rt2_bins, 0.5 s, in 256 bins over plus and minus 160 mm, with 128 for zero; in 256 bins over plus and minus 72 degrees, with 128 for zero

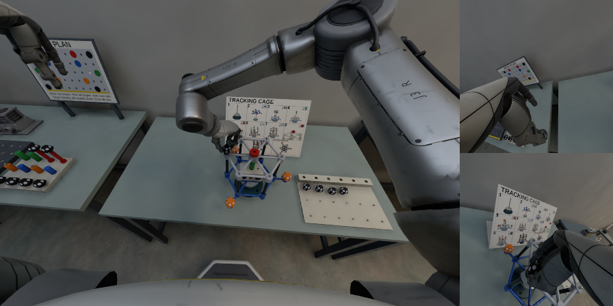R 535 32 1040, 0 -1 -100, 64 -77 1, 23, tips 15 29 134, 26 65 135, 7 72 135, -11 47 60. L 503 419 1312, 0 0 -100, -87 -49 0, 35, tips 13 -16 134, 16 -87 136, 7 -47 80, -11 -43 71. Base. Camera 132 6 1485, 64 2 -77, 3 -100 0

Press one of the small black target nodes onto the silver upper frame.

0 128 128 127 128 128 128 236 128 128 128 128 128 128 128 128 128 128 128 128 128 128 128 128 128 128 169 128 128 128 128 128 128 128 128 128 128 128 128 128 128 128
